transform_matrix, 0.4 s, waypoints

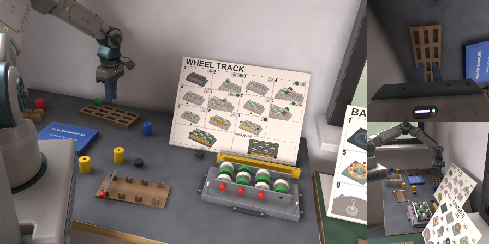R 628 -210 87, -1 0 -100, -83 55 1, 20. Base. Camera -526 -219 648, 85 -20 -50, -19 -98 7
matrix: -0.554 -0.832 -0.005 0.628 -0.833 0.554 0.002 -0.210 0.001 0.005 -1.000 0.087; gripper: 0.020
base: 0.000 0.000 0.000

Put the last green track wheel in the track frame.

matrix: -0.568 -0.823 0.002 0.701 -0.823 0.568 0.004 -0.156 -0.005 0.001 -1.000 0.078
